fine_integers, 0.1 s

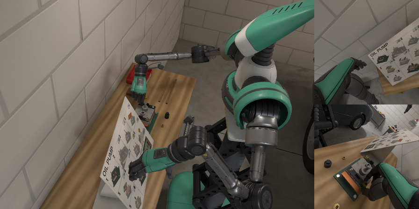R 468 -147 87, -1 0 -100, -11 99 0, 7, tips 14 31 124, 16 61 125, 7 44 69, -10 40 60, -21 40 55. L 373 465 342, 0 0 -100, -100 0 0, 96, tips 15 12 123, 21 -106 124, 4 -106 125, -13 -107 122, -28 -104 102. Base. Camera 390 1023 1132, 0 -74 -67, -99 -9 11
46813,-14682,8690,1675,-31310,40,652,1411,3100,12358,1561,6136,12476,657,4368,6857,-959,3996,6030,-2142,3991,5452,37278,46513,34221,-22194,22206,-2,9600,1502,1198,12309,2112,-10564,12424,399,-10618,12530,-1256,-10691,12154,-2815,-10437,10222,0,0,0

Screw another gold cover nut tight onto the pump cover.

46837,-14661,8757,3861,-31161,-68,489,1474,3323,12385,1559,6291,12519,573,4320,7426,-963,4016,6598,-2146,3931,5938,37297,46552,34194,-22199,22212,-8,9600,1501,1197,12309,2112,-10564,12424,399,-10618,12530,-1257,-10692,12154,-2815,-10437,10223,2,4,1
